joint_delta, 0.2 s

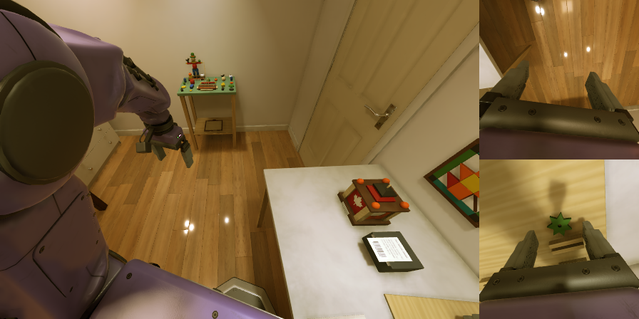R joints 143 46 -49 97 16 -31 21, 259 -638 56, -1 0 -100, 99 12 -1, 74. L joints 170 -18 -24 121 44 -70 -16, 401 330 329, 0 0 -100, 0 100 0, 94. Torso joints 797. Base. Camera 126 24 712, 64 20 -74, 30 -95 0

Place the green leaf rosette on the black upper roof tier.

R477524519484501514504488 L500500500499500500501500 B500500500
